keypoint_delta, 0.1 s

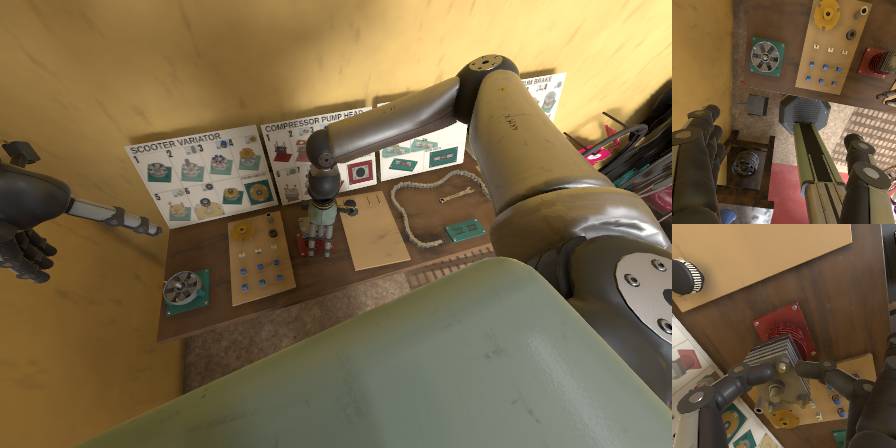R -44 605 385, -8 99 11, -6 10 -99, 19, tips 0 -19 129, 23 102 130, 0 17 131, -23 101 131. L -370 313 164, 0 100 0, 92 0 39, 126, tips 0 76 145, 23 -74 147, 0 -74 147, -23 -74 147. Base. Head -23 57. Camera 734, 0 84 54, 100 0 0

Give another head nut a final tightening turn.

R499491500500500495501499504t500500500i500501499m500500500r500502498 L500500500500500500500500500 B500500500
